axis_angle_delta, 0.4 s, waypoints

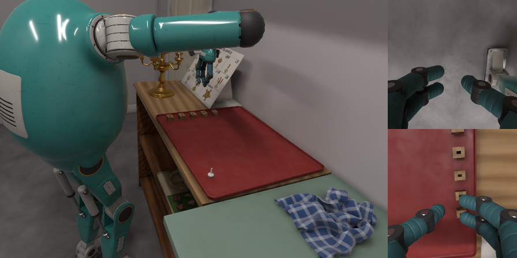R 395 -265 1002, -1 7 -100, 52 85 5, 16, tips 0 -17 145, 12 16 146, -12 16 146. L 131 330 428, 1 0 -100, 0 -100 0, 20, tips 0 19 146, 12 -18 147, -12 -18 147. Base. Camera -451 -794 1314, 74 48 -48, 58 -81 8

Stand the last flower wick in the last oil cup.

right position: -9.3 -10.0 -4.1; rotation: -0.72 -0.17 -0.68 2.0; gripper: 1.7; thumb: 0.0 0.0 0.0; index: 0.0 0.0 0.0; middle: 0.0 0.0 0.0
left position: 0.0 0.0 0.0; gripper: 2.0; thumb: 0.0 0.0 0.0; index: 0.0 0.0 0.0; middle: 0.0 0.0 0.0
base: 0.0 0.0 0.0
